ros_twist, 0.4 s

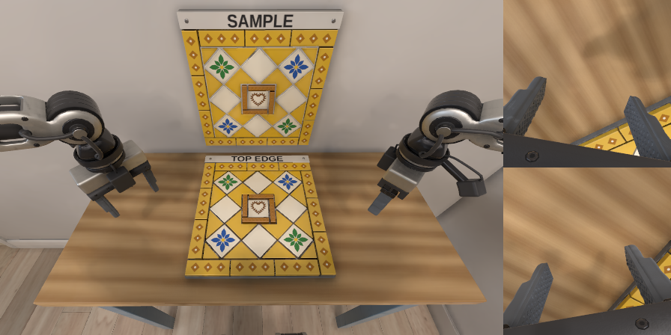R 376 -294 101, 0 0 -100, -69 72 0, 74. L 385 245 101, 0 0 -100, 70 -72 0, 80. Base. Head -1 49. Camera 118 -2 501, 66 -1 -75, -2 -100 0

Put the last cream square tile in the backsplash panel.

finished: true
